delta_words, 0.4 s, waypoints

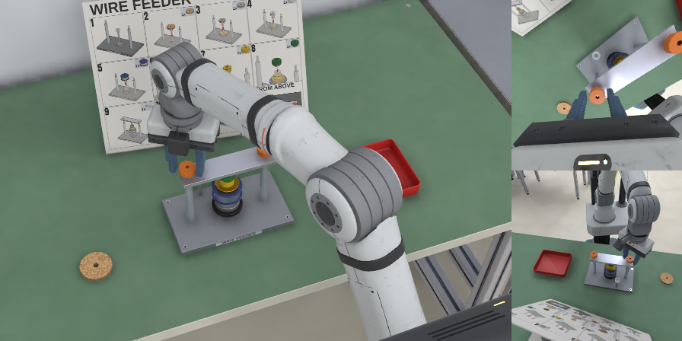R -98 1085 929, 1 100 0, 98 -1 -19, 37. Camera 2099, 1 76 65, 100 -2 0

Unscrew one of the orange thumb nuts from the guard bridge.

R right 1 down 1 cw 56
